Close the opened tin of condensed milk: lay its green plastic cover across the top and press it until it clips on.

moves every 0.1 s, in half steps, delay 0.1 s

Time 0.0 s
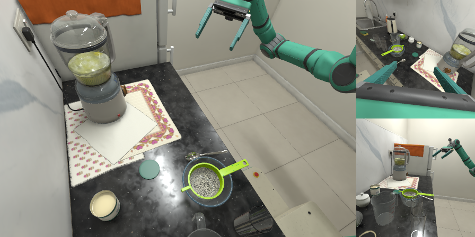C552 R535587410457554427413498550128e631619474

hold
R495506489502500499500
R484516472503502498496
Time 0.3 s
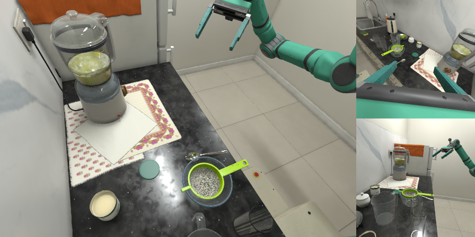C552 R534588410457554427413499550128e631619474

R472528451506504495500
R461538437508504494500
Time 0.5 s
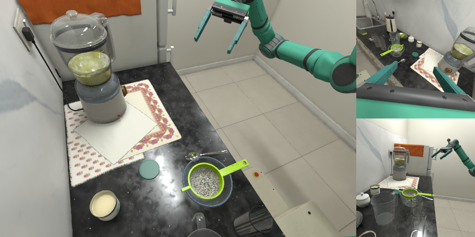C552 R532590406457556429414499551124e629619473

R457546428510504493500
R455548422510506493495
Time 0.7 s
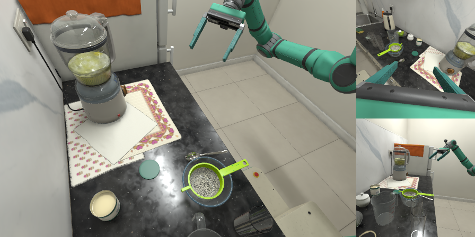C552 R527595398458559431414499552124e625619472

R454548420510506493500
R452548418511506492497e435486479
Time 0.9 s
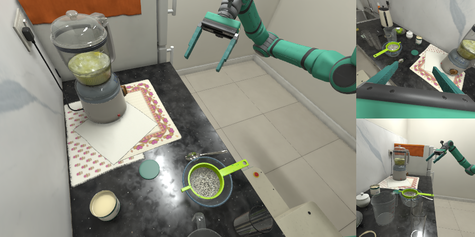C552 R522600389459563435416500554119e620617471

R451550419511506492500
R452550418511506495497
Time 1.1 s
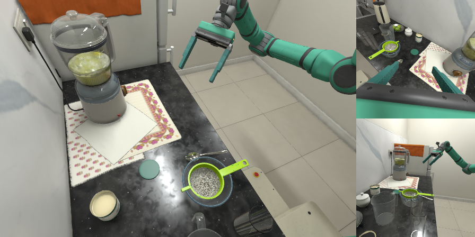C552 R517606380460567438417501555116e612616469

R454548420511506495500
R454548420511506492500
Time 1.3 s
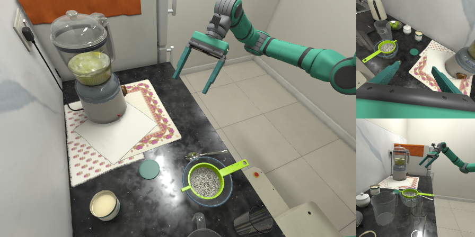C552 R512611371460571442418500557113e604614466

R451548419511506492500
R452548418510506493494
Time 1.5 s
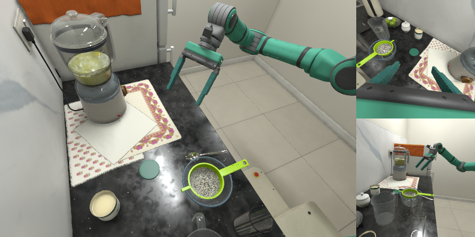C552 R506617362462575446419501559113e596611462

R454548420511506495500e426490443
R454550420511506495500
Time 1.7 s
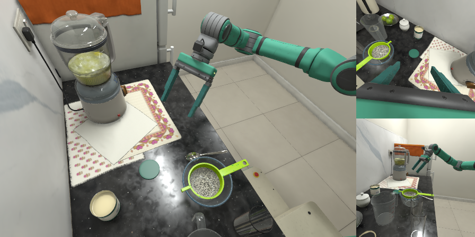C552 R501622353463578450420501560107e587608456

R452550421510506493500
R453550423510506493500
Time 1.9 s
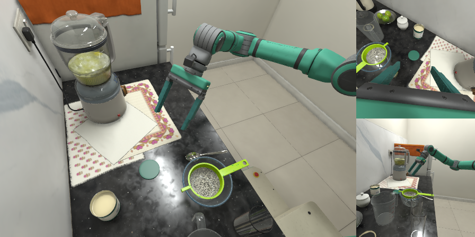C552 R496628344464581454421501562107e579607449

R455552422509506496500
R455554422508504497497
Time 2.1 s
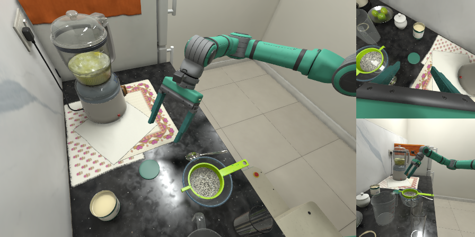C552 R490633335466584457423501563107e571606442

R458550429503502498500
R462542438
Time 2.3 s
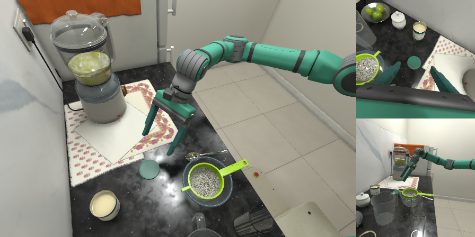C552 R486640327467585460423500564104e565605433

R471532454
R482522469
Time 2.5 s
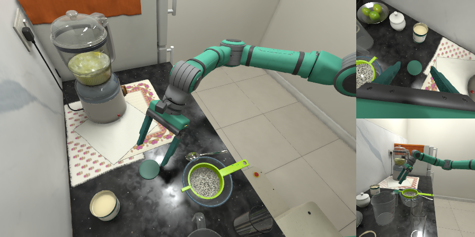C552 R482644320467585460423500564104e561606427

R489512485
R495504494
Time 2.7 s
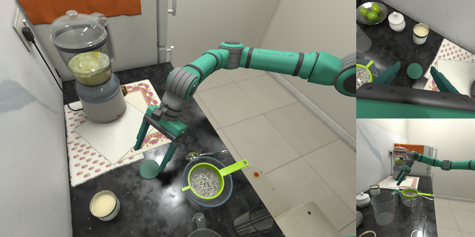C552 R480646318467585460423500564104e559607423

hold
hold
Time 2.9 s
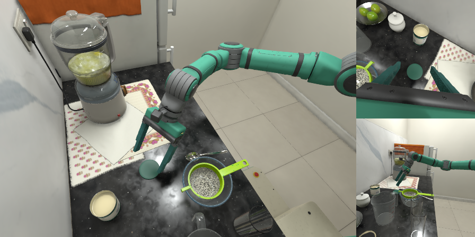C552 R480646317466585460423500564104e559607423

hold
R498518501
R497540500
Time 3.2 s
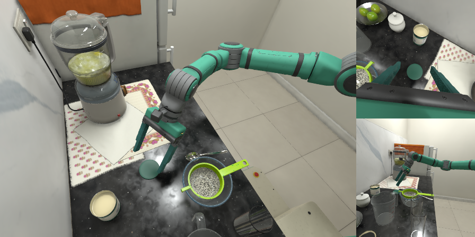C552 R480646317466585460423500564104e559607423

R497558500e508538494
R497566500
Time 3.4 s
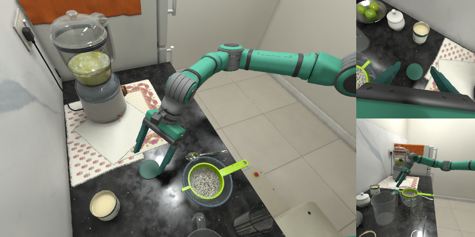C552 R479651317466585460423500564104e559610423

R497562500
R500550500
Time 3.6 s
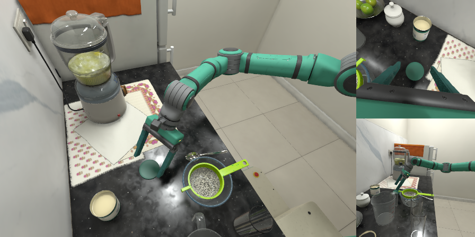C552 R479658317467585460423500564104e560615422

R501538502
R500526500
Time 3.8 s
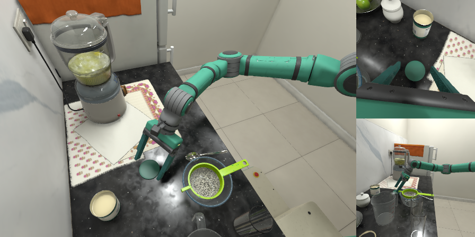C552 R479664317466585460423500564104e561618422

R500516500
R500508500
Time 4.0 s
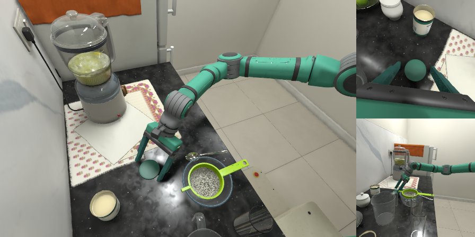C552 R479667317466585460423500564104e562620422

hold
R500502500
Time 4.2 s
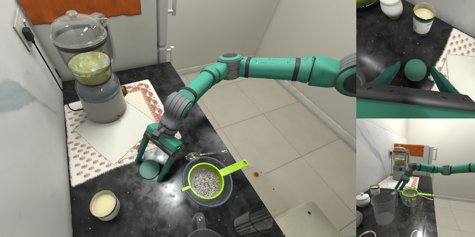C552 R479668317466585460423500564104e562620422

hold
hold
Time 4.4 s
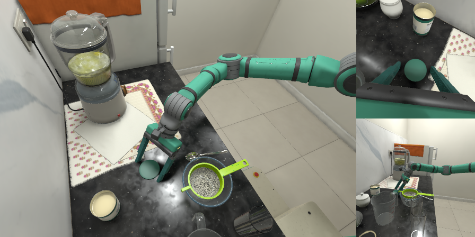C552 R479668317466585460423500564104e562620422

R500498500500500500460
R500498500500500500460
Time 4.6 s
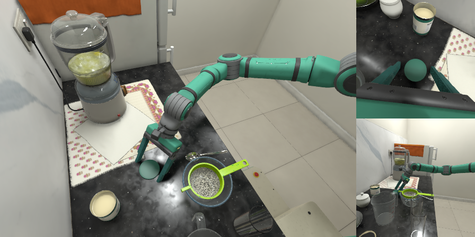C552 R479668317466585460423500564104e562620422

R500500500500500500460
R500500500500500500490
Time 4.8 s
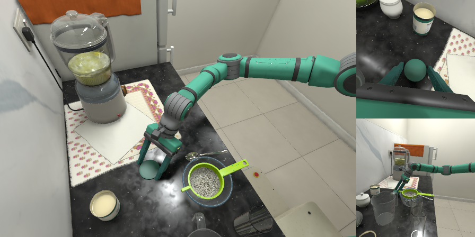C552 R479668317466585460423500564080e562620422

R500500500500500500490
R499486498500502500490
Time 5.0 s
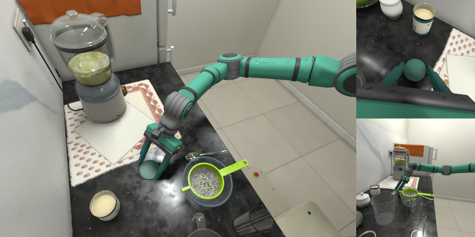C552 R479668317466585459423500564078e562620422

R496466495500504500490
R490446490503506500500
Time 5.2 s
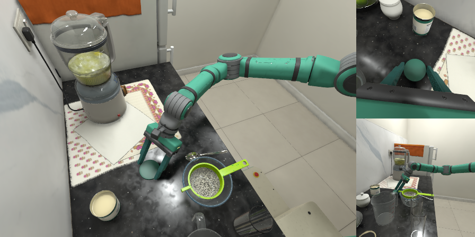C552 R479667317466585459424501565078e562619422

R483434483501508502500
R479426475500510500500
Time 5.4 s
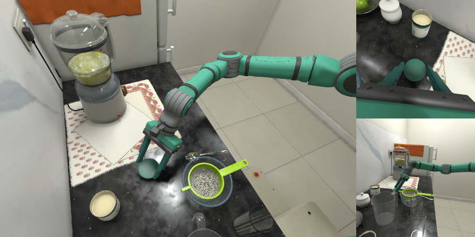C552 R478661316465585461425500567078e560616421

R474424472500510500500
R467434462500510500500
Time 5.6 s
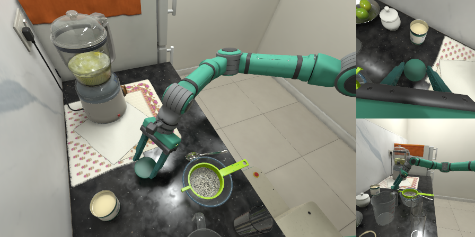C552 R475653313464585462428500569078e557611418

R462452456500510500500
R462474456501508502500
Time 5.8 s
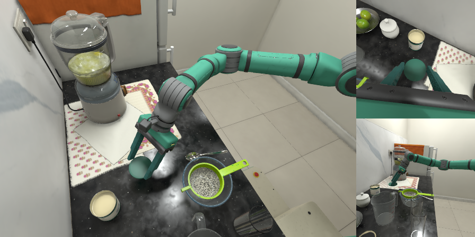C552 R472645309463585464431500572078e553605413

R465490459500506503500
R472498469
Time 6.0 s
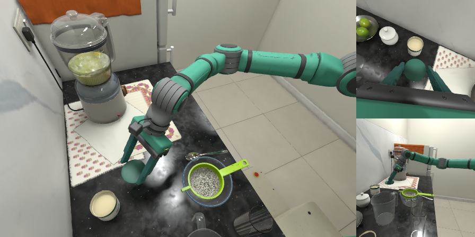C552 R468642304462586465433500574078e550601406

R483498480
R493498490500502500500
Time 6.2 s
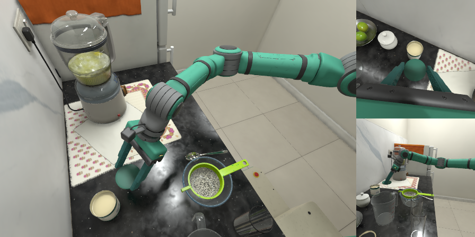C552 R464642301461585465434500575078e549600401

hold
hold
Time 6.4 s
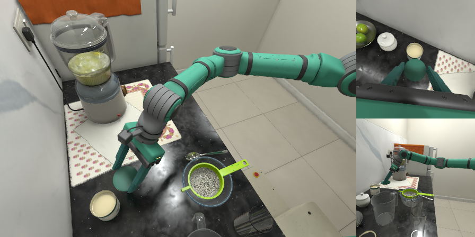C552 R463642299460585466434500575078e548600400

hold
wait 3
R488502487
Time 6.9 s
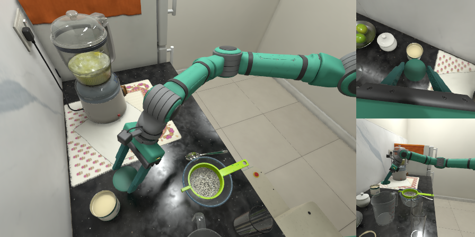C552 R463642299460585466435500576078e548600400

R473504470
R461504457
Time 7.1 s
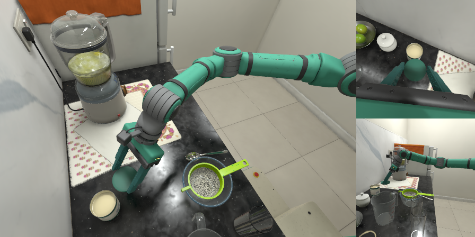C552 R462642298460585466435500576078e548600398

R455502452
R457504452
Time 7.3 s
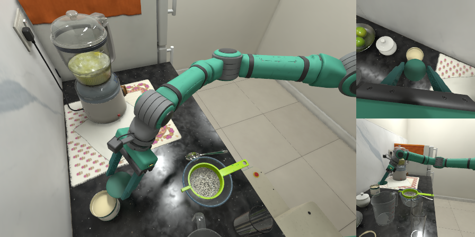C552 R458643294461586466434500575078e546599392

R462504458
R472506469
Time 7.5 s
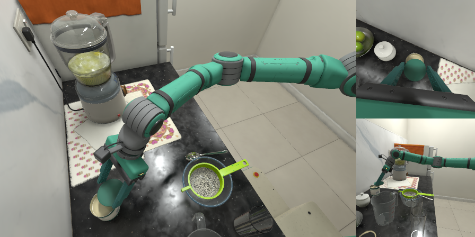C552 R453643288461586466434500575078e545597383

R481510477
R488514491
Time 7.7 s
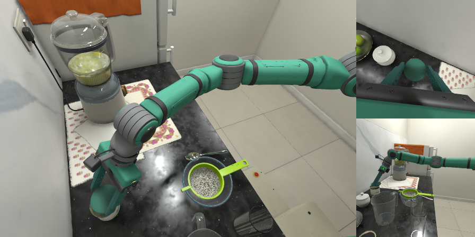C552 R450644284461586466434500575078e545596378

R496518498
hold
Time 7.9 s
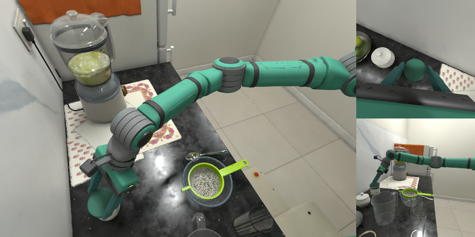C552 R449646283461585466434500576078e544597375

hold
hold
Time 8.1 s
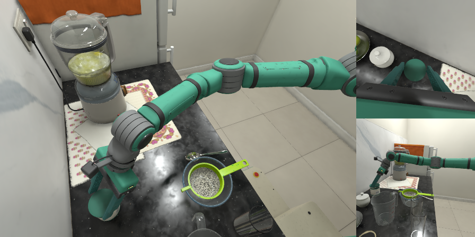C552 R448647283460585466435500576078e545598375

R500500500
hold
R502502499
R502506499
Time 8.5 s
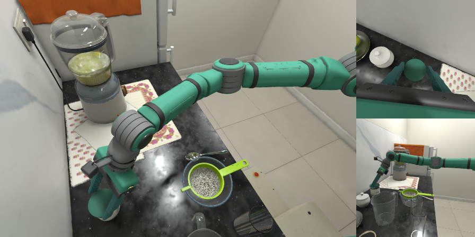C552 R448647283460585466435500576078e545598375

R500508500
R500506500e502512499
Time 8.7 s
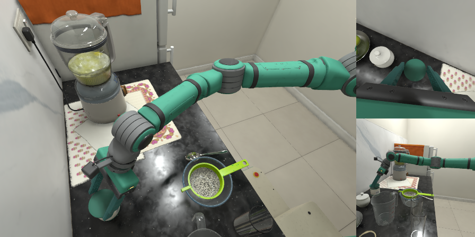C552 R449648283460585466435500576078e545598375

R500508500
R500510500
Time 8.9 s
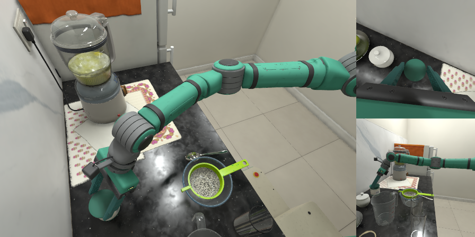C552 R449648283460585466435500576078e545599375

R500512500
R500516500
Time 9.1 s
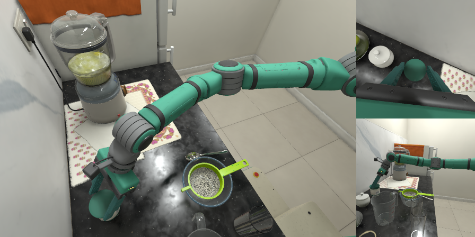C552 R448649283460585465434500576078e545600375

R500520500
R500522500
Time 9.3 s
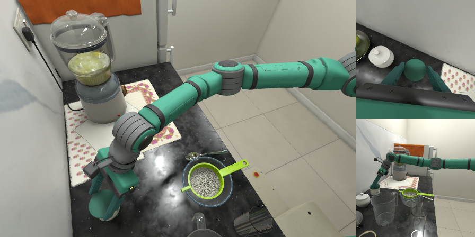C552 R448649283460585465434501576078e545600376

R500524500
hold
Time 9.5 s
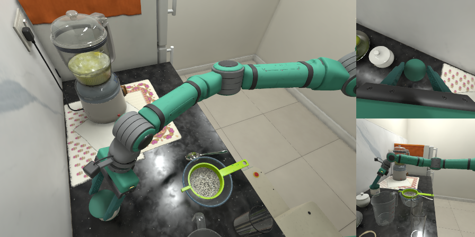C552 R448649283460585464434501576078e545600376

hold
R500514500
R500506500
R500500500
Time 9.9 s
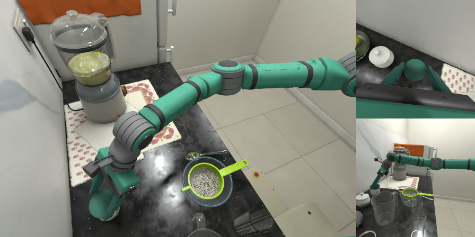C552 R448649283460585464435501576078e545600376

R500494500
R500494500
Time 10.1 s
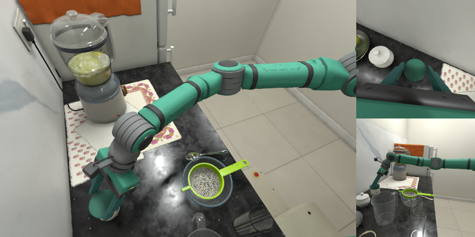C552 R448649283460585465435500576078e545600375

R500494500
R500496500
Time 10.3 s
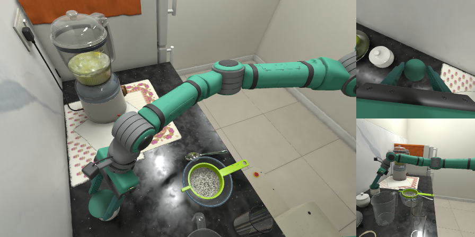C552 R449648283460585466434500576078e545599375

hold
hold
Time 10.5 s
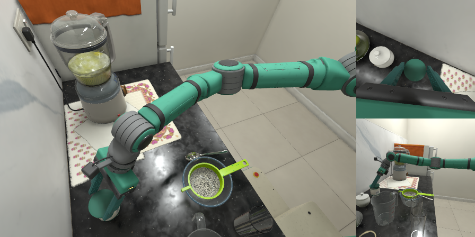C552 R448648283460585466435500576078e545599375

R501488502
R501478502
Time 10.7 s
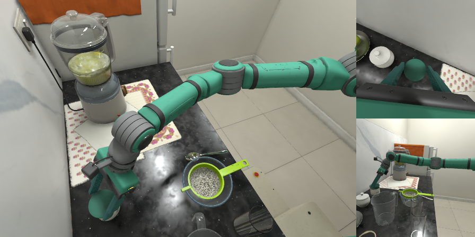C552 R449648283460585466435500576078e545599375

R500478503
R501484502
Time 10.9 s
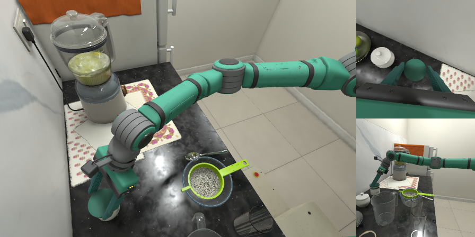C552 R449645283460585466435500576078e545598375

R501492502
hold
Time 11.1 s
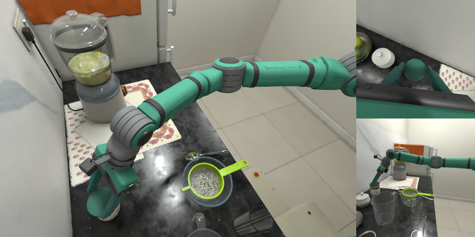C552 R449643283460585466435500576078e544597375

hold
hold
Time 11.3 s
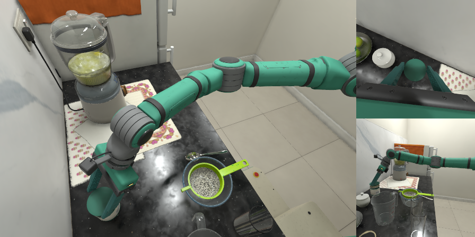C552 R449643283460585466435500576078e544596376

R500508500
R500516500497500500500
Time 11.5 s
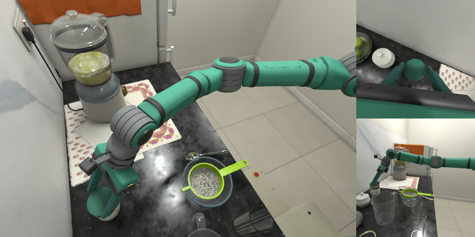C552 R449643283460585466435500576078e544596376

R500518500
R500514500
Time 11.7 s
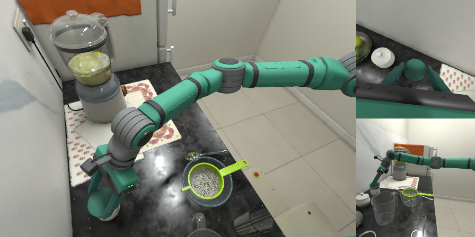C552 R449646283461585465435501576078e545598376

R502512499
R500512500
